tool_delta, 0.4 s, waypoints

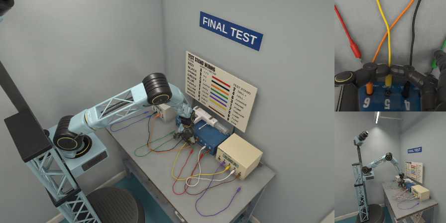R 89 1299 1032, 2 100 1, -67 0 74, 0, tips 0 -12 158, 30 96 176, 0 8 161, -30 95 176. Camera 1326, -3 69 72, 100 4 0

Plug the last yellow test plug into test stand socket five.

R500500500500500500500t500506497i500499500m500490494r500501499
